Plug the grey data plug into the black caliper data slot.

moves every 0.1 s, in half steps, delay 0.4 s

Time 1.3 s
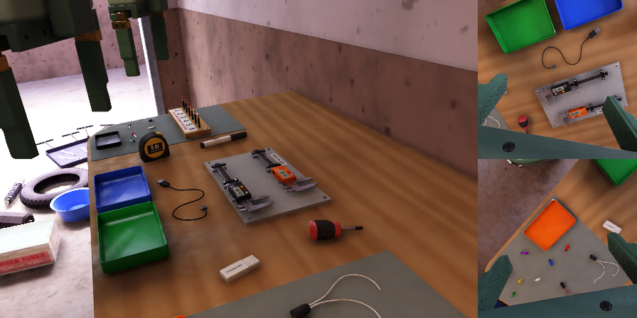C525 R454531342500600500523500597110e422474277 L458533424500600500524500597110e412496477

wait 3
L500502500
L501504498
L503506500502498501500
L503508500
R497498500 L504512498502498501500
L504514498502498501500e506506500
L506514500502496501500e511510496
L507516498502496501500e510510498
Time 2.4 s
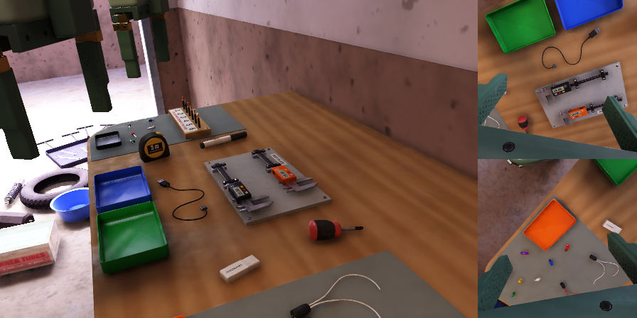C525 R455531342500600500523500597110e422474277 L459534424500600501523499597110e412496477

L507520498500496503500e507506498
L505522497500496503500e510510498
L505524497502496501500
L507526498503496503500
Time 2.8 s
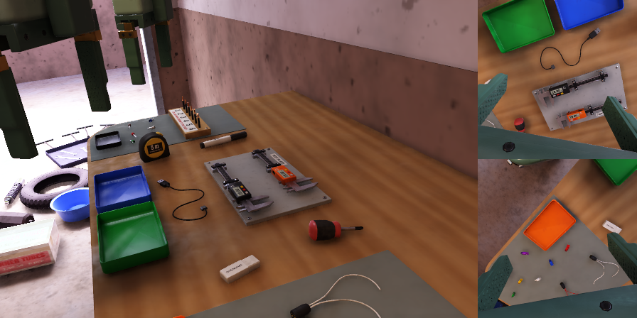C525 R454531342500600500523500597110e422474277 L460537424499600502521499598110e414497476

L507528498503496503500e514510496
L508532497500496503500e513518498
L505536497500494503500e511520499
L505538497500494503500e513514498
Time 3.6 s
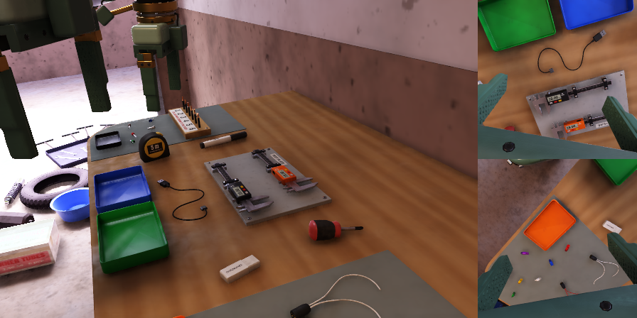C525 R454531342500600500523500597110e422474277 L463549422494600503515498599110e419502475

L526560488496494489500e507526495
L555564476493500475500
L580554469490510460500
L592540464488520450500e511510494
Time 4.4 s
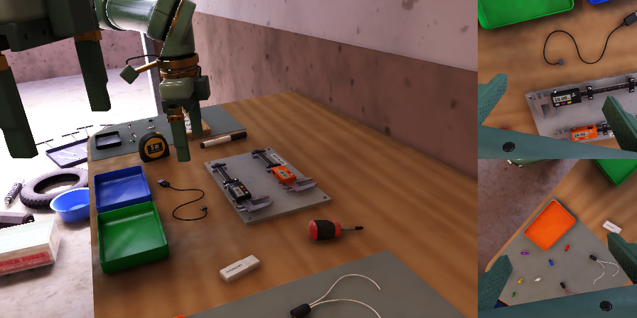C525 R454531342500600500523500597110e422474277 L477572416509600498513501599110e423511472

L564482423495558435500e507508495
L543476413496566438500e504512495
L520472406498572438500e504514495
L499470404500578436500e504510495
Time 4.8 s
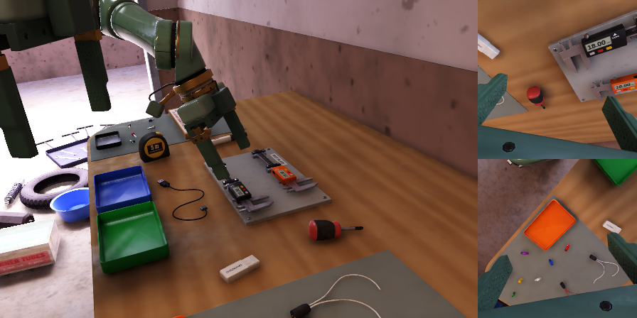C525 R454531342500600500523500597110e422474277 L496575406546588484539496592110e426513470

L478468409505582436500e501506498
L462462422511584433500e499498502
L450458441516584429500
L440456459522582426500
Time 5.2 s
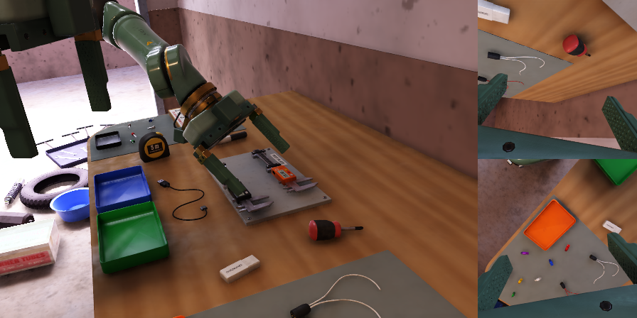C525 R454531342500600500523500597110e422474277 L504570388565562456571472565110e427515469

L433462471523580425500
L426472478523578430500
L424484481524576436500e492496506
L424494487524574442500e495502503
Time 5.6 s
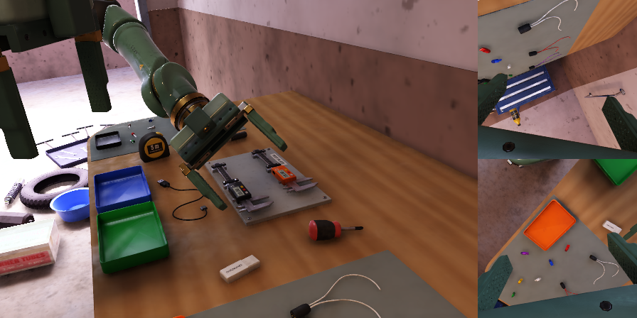C525 R454531342500600500523500597110e422474277 L496563373553539424572432515110e426514470

L428508498525570447500e499500502
L433518510529566451500e500498500
L442528521531562455500e500502500
L453536533534558458500e501500498
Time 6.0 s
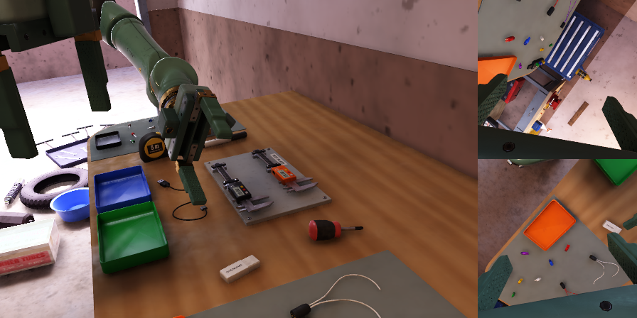C525 R454531342500600500523500597110e422474277 L479558368520535408520407469110e424514471

L462542544536554462500e501500498
L474542551537550466500e501502498
L483540559540546469500e501502498
L495538564541540472500
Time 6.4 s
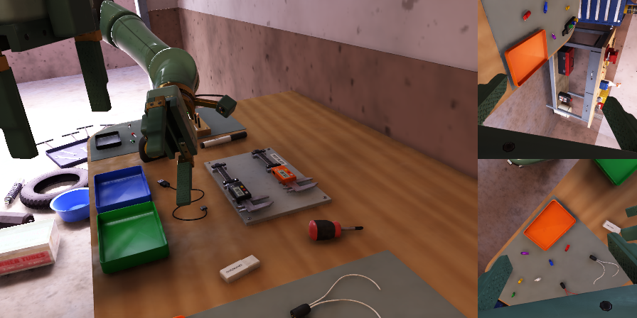C525 R454531342500600500523500597110e422474277 L468563371497549413478415452110e424514471

L503534566539536476500
L509528569538532477500e505496497
L513524570538528480500e500504500
L518518568537524482500
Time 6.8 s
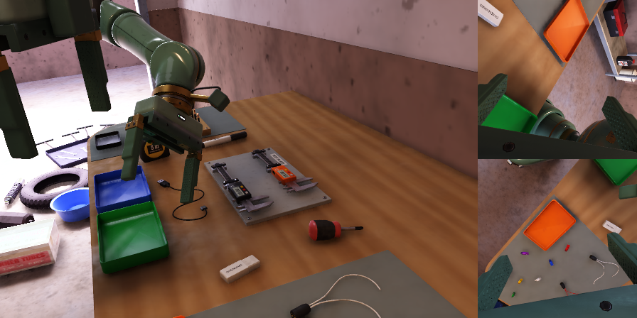C525 R454531342500600500523500597110e422474277 L463572382485573433442439447110e424514472

L519512564536520483500
L520506560533516483500
L521502555530512487500e500502500
L522500551527510487500e500504500
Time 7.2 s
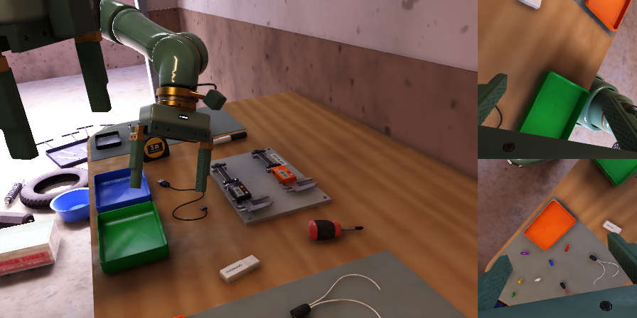C525 R454531342500600500523500597110e422474277 L465578396486590458423463448110e424514471

L519498545525508490500e500504500
L517494538521508491500
L514494533519506493500
L512494529517504493500
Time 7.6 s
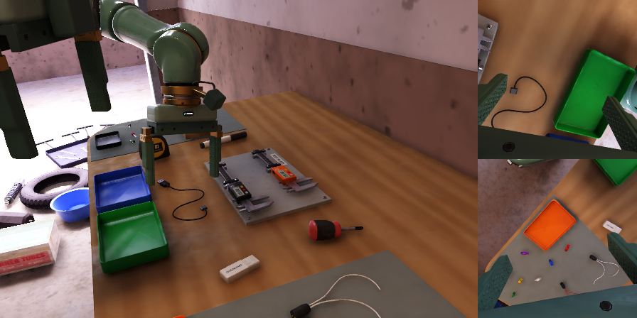C525 R454531342500600500523500597110e422474277 L470580408492598480414483451110e424514472

L509496523512502495500
L507496517508502497500
L504496511507500498500
L502498504
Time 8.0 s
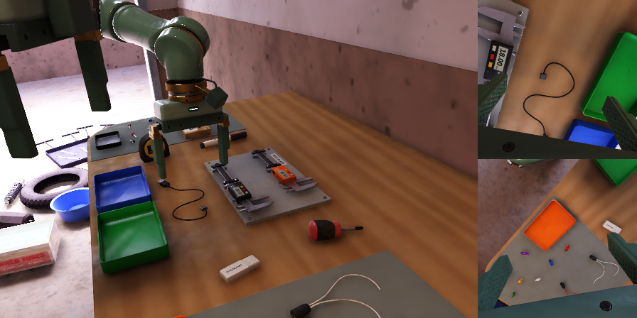C525 R454531342500600500523500597110e422474277 L473579416498600494411496454110e424513471

hold
hold
hold
hold
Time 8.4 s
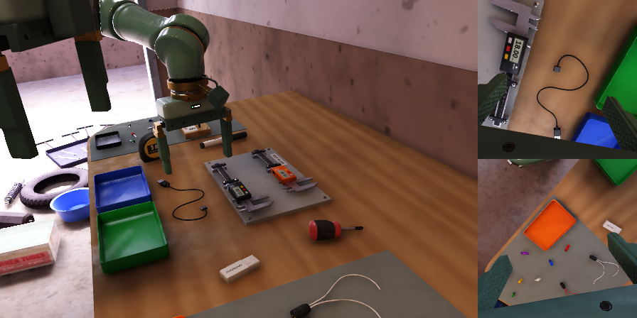C525 R454531342500600500523500597110e422474277 L474579420500600500411500454110e424513471

hold
L498498499
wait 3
L497534500500500500460
L497568500500500500460
R500500500 L499580502500500500460
L499566502500502500463
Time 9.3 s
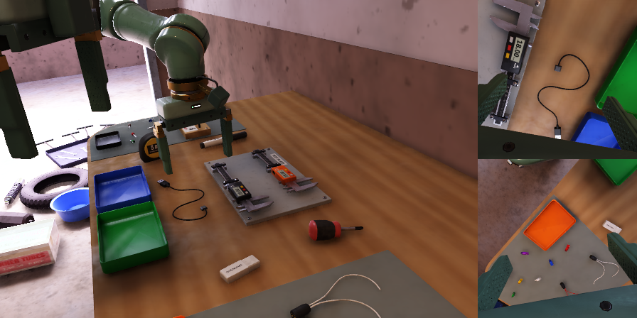C525 R454531342500600500523500597110e422474277 L474579419500600500411500454110e424513471

L497540500
L498512499498500499500
hold
hold
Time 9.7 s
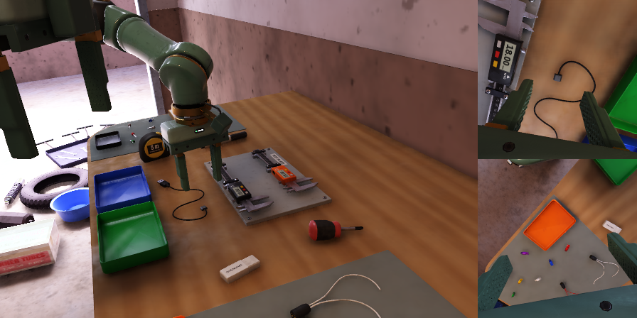C525 R455531342500600500523500597110e422474277 L474593419499600500411500454032e426517470

hold
hold
L500516497500500500491
L501532493500498500486
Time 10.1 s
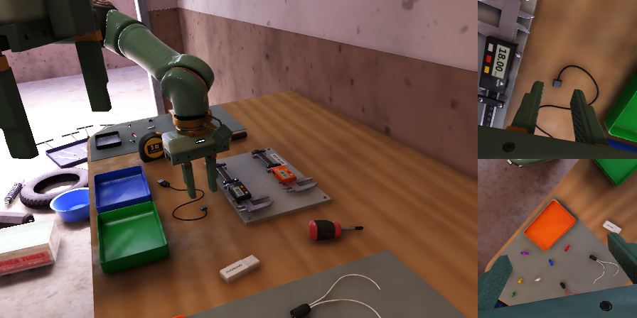C525 R454531342500600500523500597110e422474277 L474595419500600500411500454032e426518470

L501540493
L502536494
L500530497
L498520499
hold
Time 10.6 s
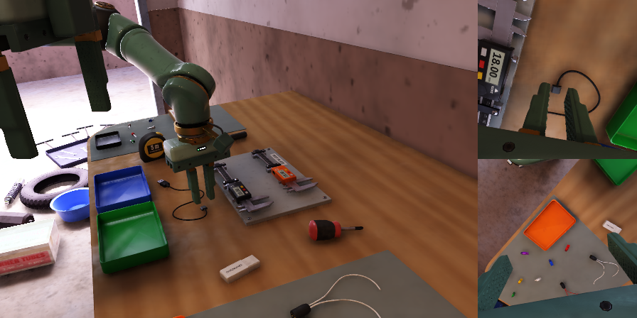C525 R454531342500600500523500597110e422474277 L475600418500600500411500454018e427520468

hold
hold
L500504500500500500482
hold
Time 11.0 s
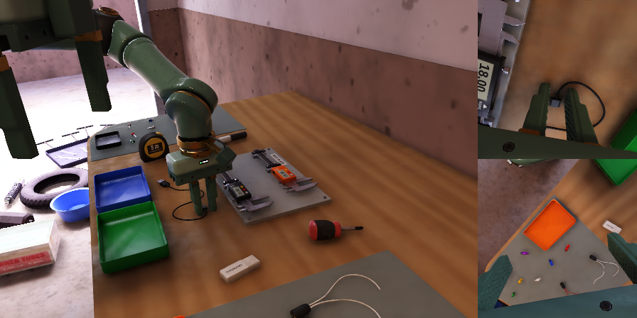C525 R454531342500600500523500597110e422474277 L475604418500600500412500453018e428522467

hold
hold
L500502500500502500500
L499494502500508500500
L502484504500518500500
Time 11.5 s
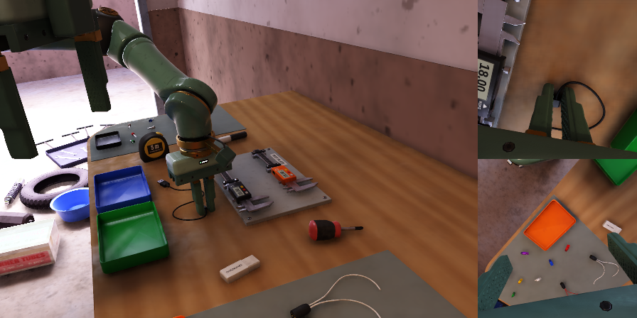C525 R454531342500600500523500597110e422474277 L475604418500600500412500453011e428522467

L508472515500528500500
L512468526500540500500
L509476521500560500500
L503490508502580501500
L500498500502590501500
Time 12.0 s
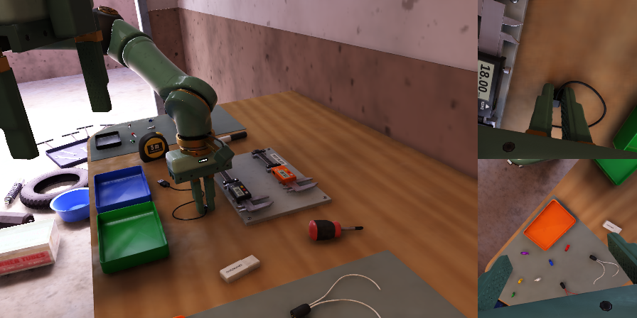C525 R455531342500600500523500597110e422474277 L475602418500600500408500462011e427520468

L498500499500592500500
L498500499500592500500
L500498500500592500500
L500500500500592503500
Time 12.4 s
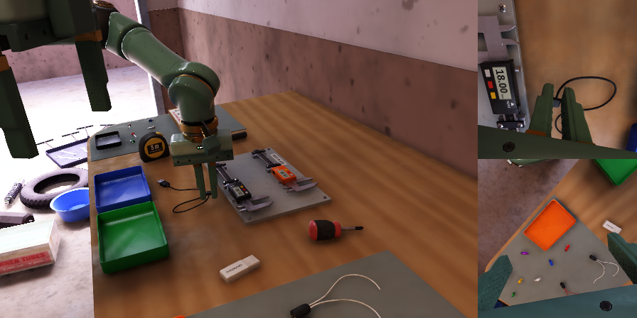C525 R454531342500600500523500597110e422474277 L477599422500600500400500508011e427518469

L499500502500588503500
L505502512500572500500
L512502523500550500500
L517502523500526500500
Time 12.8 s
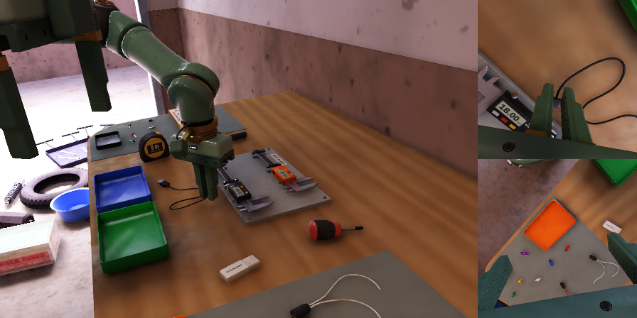C525 R454531342500600500523500597110e422474277 L477599422501600500427501568011e427518469

L519502514
L515500505500502500500
hold
hold
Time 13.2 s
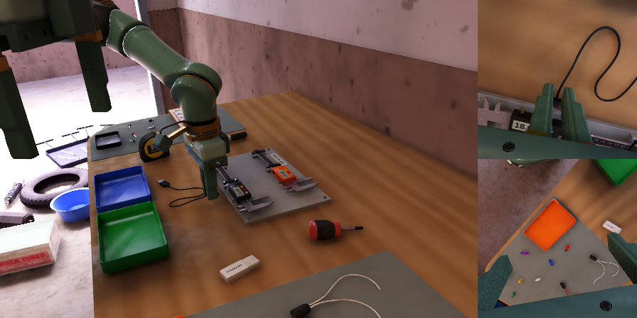C525 R454531342500600500523500597110e422474277 L479599425500600500464500593011e427517469

hold
L506498502
L512498505
L512498505498500499500
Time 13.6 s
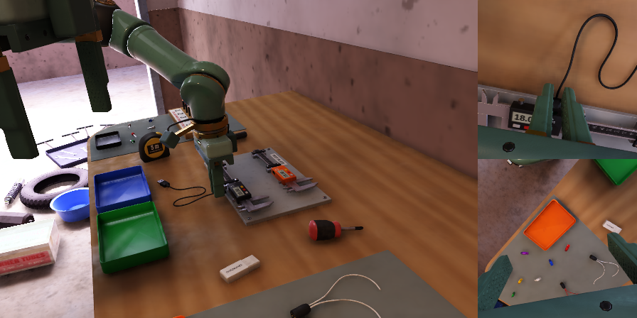C525 R454531342500600500523500597110e422474277 L481599426500600500466500594011e428517468

L509498502
L510500504
L510500504
L507500504501500498500
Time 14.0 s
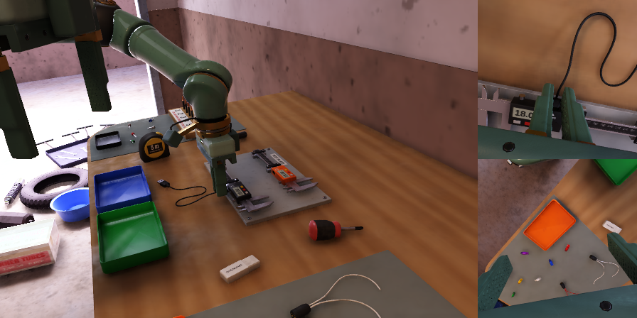C525 R454531342500600500523500597110e422474277 L483599427500600499466501594011e428517468

hold
hold
L506500502
L507500504
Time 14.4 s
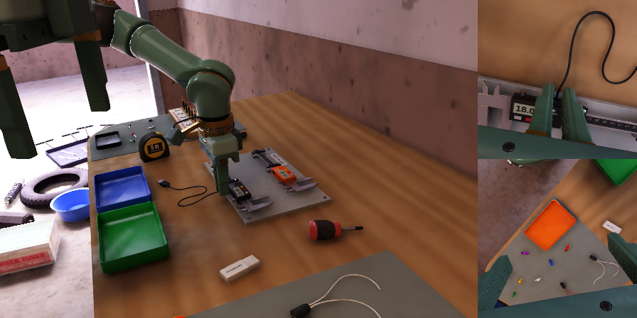C525 R454531342500600500523500597110e422474277 L484599427500600499466501594011e429518468

L509500505
L509500505
L507500504
hold
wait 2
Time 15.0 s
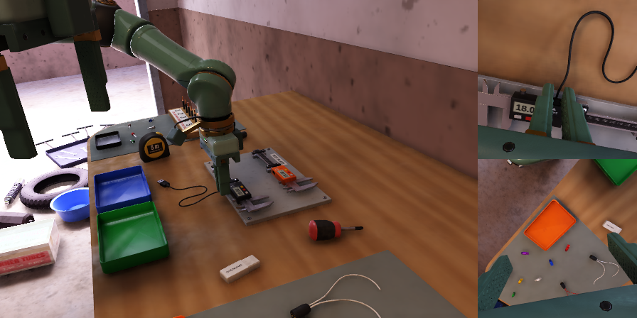C525 R454531342500600500523500597110e422474277 L484599427500600499466501594011e429518467

L502500501
L497500500
hold
hold
hold
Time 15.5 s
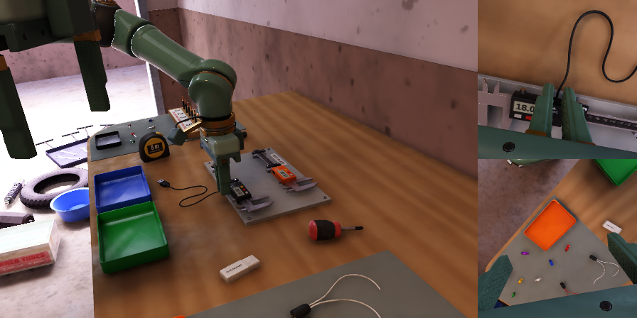C525 R454531342500600500523500597110e422474277 L484599427500600499466501594011e429518467

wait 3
L494500500
hold
hold
L497500500500500503511
L497498500500500503513
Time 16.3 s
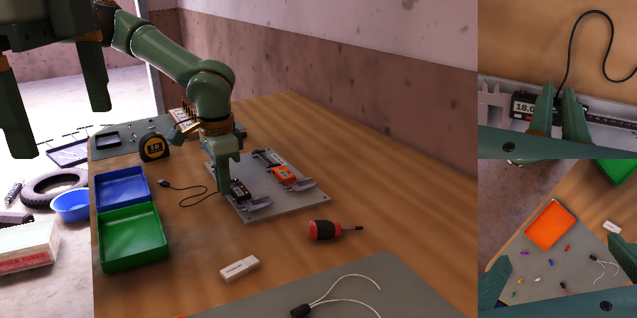C525 R455531342500600500523500597110e422474277 L484599427501600500466501594011e428518468

L497498500500500500500
L498492499500500500504
L496474499500500500500
L494452498500500500527
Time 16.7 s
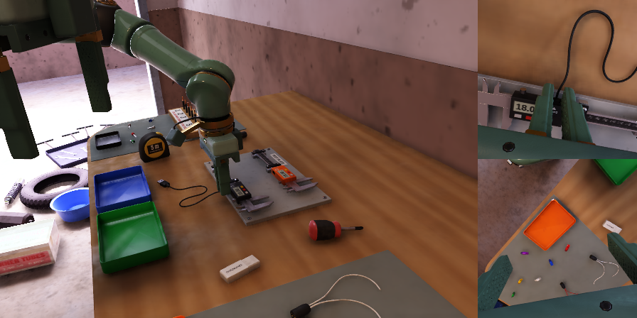C525 R454531342500600500523500597110e422474277 L484599427501600500466501594024e429518468

L488428495
L482412493500500500533
L478406492
L474412491500500500526
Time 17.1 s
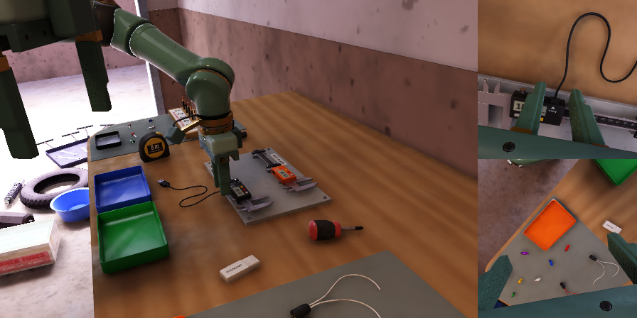C525 R455531342500600500523500597110e422474277 L483596427501600500466501594042e427516469

L478430492
L484450494
L490474496
hold
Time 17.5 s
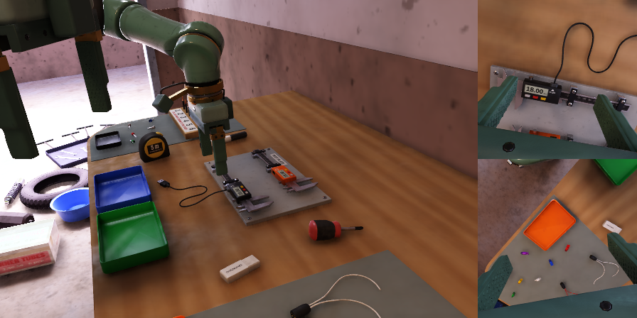C525 R454531342500600500523500597110e422474277 L480578426501600500466501594102e423511472

hold
hold
hold
L500498500
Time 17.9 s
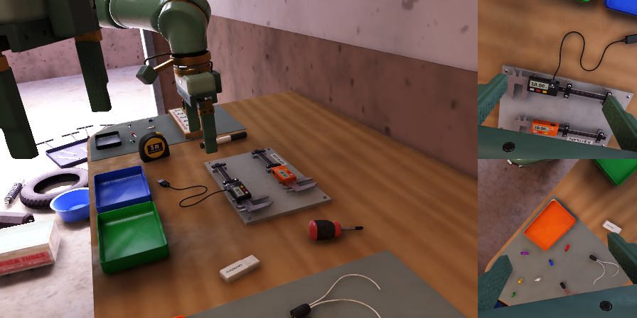C525 R454531342500600500523500597110e422474277 L476569425501600500466501594110e421509473

L503498500
hold
hold
hold
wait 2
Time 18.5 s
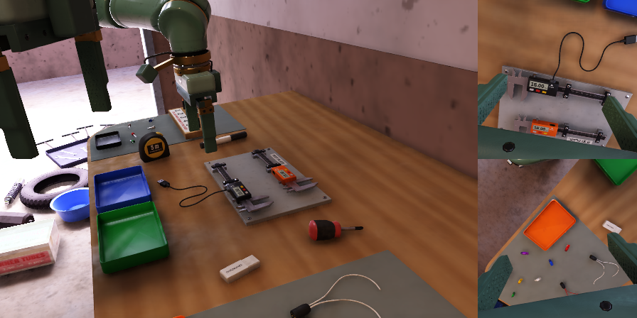C525 R454531342500600500523500597110e422474277 L477569425501600500467501594110e421509473

hold
hold
hold
hold
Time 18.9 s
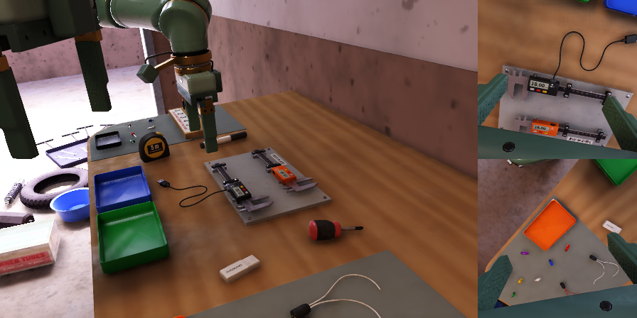C525 R454531342500600500523500597110e422474277 L477569425501600500467501594110e421509473

hold
hold
hold
hold
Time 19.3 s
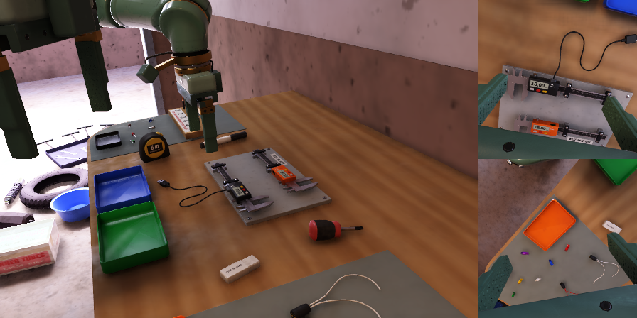C525 R454531342500600500523500597110e422474277 L477569425501600500467501594110e421509473

done
